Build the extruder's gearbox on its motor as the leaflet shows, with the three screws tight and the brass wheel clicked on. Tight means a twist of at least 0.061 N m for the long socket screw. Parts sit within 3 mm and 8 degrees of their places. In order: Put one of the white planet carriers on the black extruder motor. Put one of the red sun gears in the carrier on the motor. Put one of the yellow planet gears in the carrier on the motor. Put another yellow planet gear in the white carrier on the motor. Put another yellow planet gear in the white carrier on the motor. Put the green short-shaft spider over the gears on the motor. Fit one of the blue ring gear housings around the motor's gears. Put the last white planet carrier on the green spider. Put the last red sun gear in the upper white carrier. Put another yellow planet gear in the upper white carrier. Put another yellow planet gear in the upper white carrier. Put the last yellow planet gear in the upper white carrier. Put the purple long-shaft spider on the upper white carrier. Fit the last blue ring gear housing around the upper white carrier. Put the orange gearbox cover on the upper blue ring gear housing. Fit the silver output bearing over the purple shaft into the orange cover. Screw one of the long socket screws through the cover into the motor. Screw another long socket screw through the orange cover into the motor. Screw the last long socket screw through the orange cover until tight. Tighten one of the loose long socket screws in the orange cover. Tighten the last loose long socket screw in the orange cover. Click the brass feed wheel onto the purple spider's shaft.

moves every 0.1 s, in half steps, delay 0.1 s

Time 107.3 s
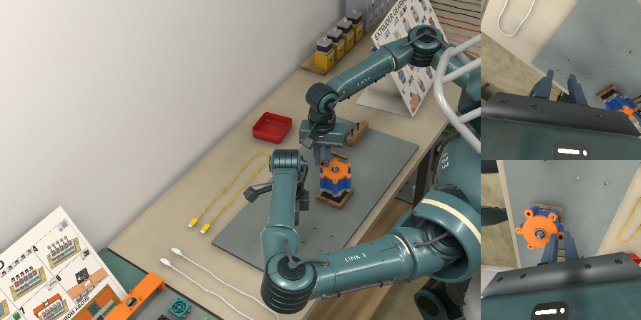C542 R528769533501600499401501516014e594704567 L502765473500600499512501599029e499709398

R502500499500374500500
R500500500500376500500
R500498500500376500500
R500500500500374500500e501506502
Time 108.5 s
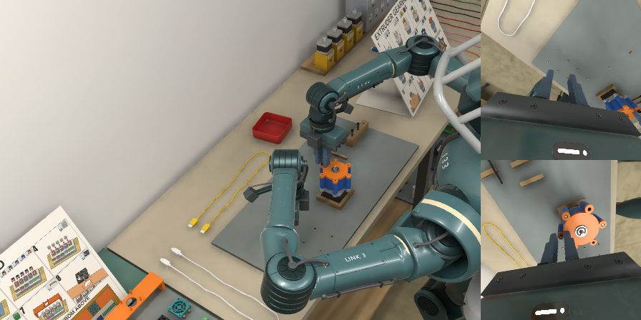C542 R528769534501600500582499443014e594712569 L502765473500600499512501599029e499709398

R498500501500374500500
R498500501500374500500
R500502500500376500500
R500500500500376500500
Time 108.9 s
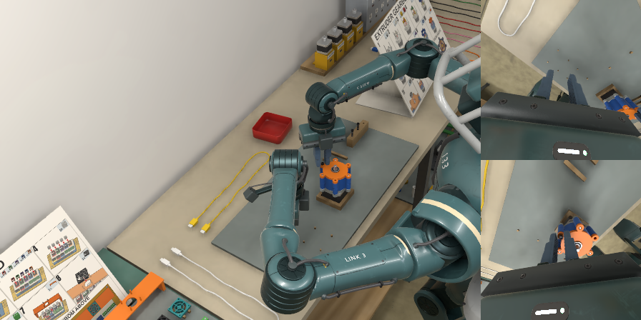C542 R528769534501600500596499529014e593715569 L502765473500600499512501599029e499709398

R500500500500376500500
R497500499500376500500e497498497
R499500498500376500500
R500500500500376500500
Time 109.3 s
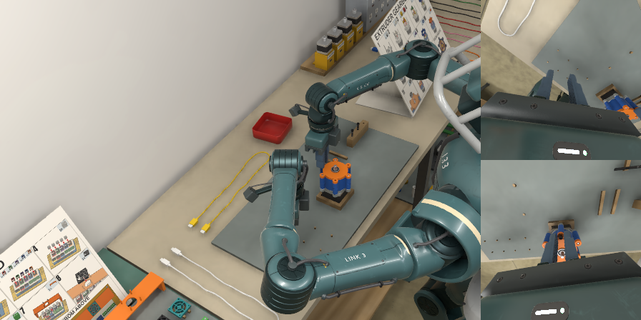C542 R527769534501600500538500592014e593716569 L502765473500600499512501599029e499709398

R500500500500382500500
R500500500500424500500
hold
R500500500500496500500
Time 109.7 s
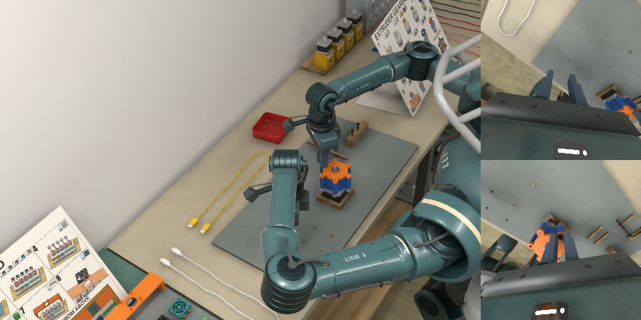C542 R528769533501600500472500596014e593717569 L502765473500600499512501599029e499709398

hold
hold
R499500498500500500486
hold
R500500500
